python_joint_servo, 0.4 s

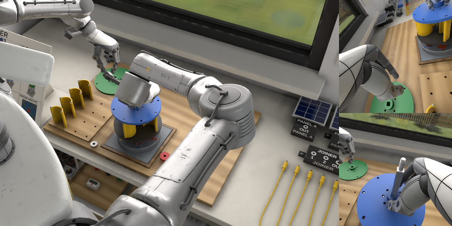R joints 93 2 -89 78 -131 51 -71, 505 327 198, -10 41 -91, 97 24 0, 15, tips 15 29 134, 17 70 136, 7 49 67, -11 46 60. L joints 31 83 -46 78 128 -55 -56, 543 578 143, -12 -12 -99, -73 68 0, 8, tips 16 -33 134, 17 -68 136, 7 -47 80, -11 -43 71. Torso joints 825. Camera 39 -471 1086, 42 56 -72, 80 -60 0
right.servo_j([1.619, 0.036, -1.553, 1.361, -2.292, 0.895, -1.241])
right.gripper.move(0.015)
right.move_thumb(0.015, 0.029, 0.134)
right.move_index(0.017, 0.070, 0.136)
right.move_middle(0.007, 0.049, 0.067)
right.move_ring(-0.011, 0.046, 0.060)
left.servo_j([0.534, 1.453, -0.807, 1.366, 2.229, -0.953, -0.984])
left.gripper.move(0.008)
left.move_thumb(0.016, -0.033, 0.134)
left.move_index(0.017, -0.068, 0.136)
left.move_middle(0.007, -0.047, 0.080)
left.move_ring(-0.011, -0.043, 0.071)
torso.move(0.825)

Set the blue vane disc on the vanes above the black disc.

right.servo_j([1.618, 0.035, -1.552, 1.358, -2.291, 0.895, -1.243])
right.gripper.move(0.017)
right.move_thumb(0.014, 0.026, 0.134)
right.move_index(0.017, 0.072, 0.136)
right.move_middle(0.007, 0.048, 0.068)
left.servo_j([0.521, 1.628, -1.000, 1.836, 1.880, -0.445, -0.325])
left.gripper.move(0.009)
left.move_thumb(0.016, -0.032, 0.134)
left.move_index(0.017, -0.069, 0.136)
left.move_middle(0.007, -0.048, 0.080)
